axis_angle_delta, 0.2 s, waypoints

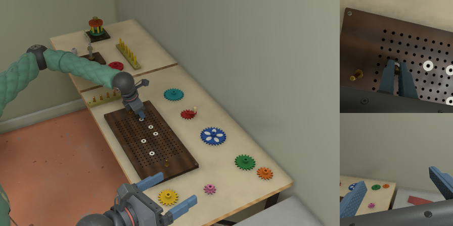R 650 -359 425, 93 37 -7, 37 -89 25, 110. L 733 343 46, 33 6 -94, 17 -99 -1, 9. Base. Camera 475 -868 1121, 23 72 -65, 95 -30 1

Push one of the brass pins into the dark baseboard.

right position: 0.0 0.0 0.0
left position: -0.1 0.0 -1.2; rotation: -0.16 0.95 -0.25 0.2; gripper: 0.0
base: 0.0 0.0 0.0
